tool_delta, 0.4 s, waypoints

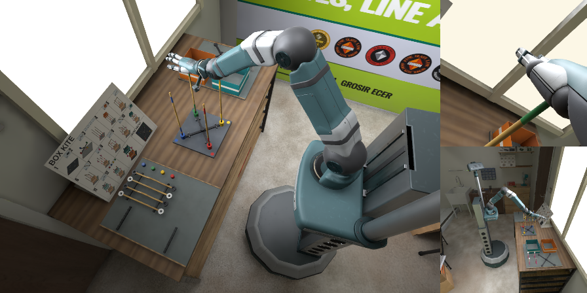R -178 816 789, -28 93 25, -68 -38 63, 29, tips 55 104 74, 27 143 97, 4 153 102. Base. Camera 1076, -3 88 48, 100 3 0

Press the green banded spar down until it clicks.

R501496510500500500499t500500500 B500500500
